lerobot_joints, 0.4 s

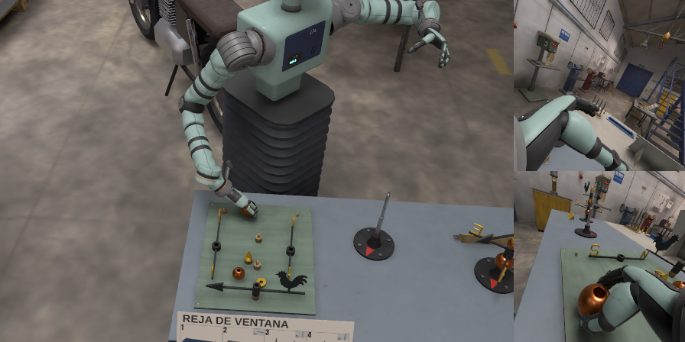R joints -32 15 20 106 89 -71 -13, 206 -345 788, -2 47 -88, 100 4 0, 48, tips 13 10 105, 20 70 105, 5 71 105. L joints 50 72 -21 128 82 -49 119, 451 118 1322, 13 -94 -31, -99 -13 -3, 81, tips 13 10 103, 18 -89 104, 3 -89 105. Torso joints 345. Base. Camera 1112 -1195 2124, -52 51 -68, 67 74 4
{"right_j1.pos": -32.0, "right_j2.pos": 14.9, "right_j3.pos": 20.1, "right_j4.pos": 106.0, "right_j5.pos": 89.3, "right_j6.pos": -71.2, "right_j7.pos": -12.6, "right_grip.pos": 60, "right_thumb_x.pos": 13.0, "right_thumb_y.pos": 9.5, "right_thumb_z.pos": 104.5, "right_index_x.pos": 20.0, "right_index_y.pos": 70.2, "right_index_z.pos": 105.4, "right_middle_x.pos": 5.3, "right_middle_y.pos": 71.1, "right_middle_z.pos": 105.3, "left_j1.pos": 49.6, "left_j2.pos": 71.7, "left_j3.pos": -20.9, "left_j4.pos": 127.7, "left_j5.pos": 81.7, "left_j6.pos": -49.0, "left_j7.pos": 118.8, "left_grip.pos": 100, "left_thumb_x.pos": 12.7, "left_thumb_y.pos": 10.3, "left_thumb_z.pos": 103.3, "left_index_x.pos": 17.8, "left_index_y.pos": -89.0, "left_index_z.pos": 104.3, "left_middle_x.pos": 3.4, "left_middle_y.pos": -89.5, "left_middle_z.pos": 105.3, "t1.pos": 345.3, "forward.pos": 0.0, "left.pos": 0.0, "turn_left.pos": 0.0}

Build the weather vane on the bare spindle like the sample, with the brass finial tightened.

{"right_j1.pos": -33.6, "right_j2.pos": 18.2, "right_j3.pos": 19.8, "right_j4.pos": 113.7, "right_j5.pos": 89.3, "right_j6.pos": -73.0, "right_j7.pos": -3.9, "right_grip.pos": 42, "right_thumb_x.pos": 14.0, "right_thumb_y.pos": 28.2, "right_thumb_z.pos": 101.8, "right_index_x.pos": 19.1, "right_index_y.pos": 60.4, "right_index_z.pos": 104.7, "right_middle_x.pos": 5.3, "right_middle_y.pos": 60.3, "right_middle_z.pos": 103.3, "left_j1.pos": 49.6, "left_j2.pos": 71.7, "left_j3.pos": -20.9, "left_j4.pos": 127.7, "left_j5.pos": 81.7, "left_j6.pos": -49.0, "left_j7.pos": 118.7, "left_grip.pos": 100, "left_thumb_x.pos": 12.7, "left_thumb_y.pos": 10.2, "left_thumb_z.pos": 103.3, "left_index_x.pos": 17.8, "left_index_y.pos": -89.0, "left_index_z.pos": 104.3, "left_middle_x.pos": 3.4, "left_middle_y.pos": -89.4, "left_middle_z.pos": 105.3, "t1.pos": 345.3, "forward.pos": 0.1, "left.pos": 0.0, "turn_left.pos": 0.0}
